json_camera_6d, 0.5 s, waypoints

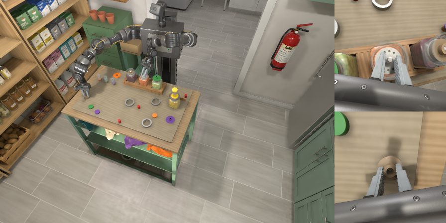R -700 -143 1735, -1 70 72, -99 -11 9, 24. L -204 -318 1728, -39 82 42, -72 -55 41, 19. Base. Camera 1341, -1 -59 -80
{"right": {"position": [-0.700, -0.143, 1.735], "rotation": [-0.141, 0.708, -0.692, -0.990, -0.110, 0.088], "gripper": 0.024}, "left": {"position": [-0.204, -0.318, 1.728], "rotation": [-0.570, 0.141, -0.810, -0.725, -0.551, 0.414], "gripper": 0.019}, "base": [0.000, 0.000, 0.000]}

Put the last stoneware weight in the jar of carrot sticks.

{"right": {"position": [-0.644, -0.189, 1.697], "rotation": [-0.151, 0.706, -0.692, -0.988, -0.119, 0.094], "gripper": 0.021}, "left": {"position": [-0.202, -0.337, 1.692], "rotation": [-0.575, 0.140, -0.806, -0.719, -0.556, 0.416], "gripper": 0.019}, "base": [0.000, 0.000, 0.000]}
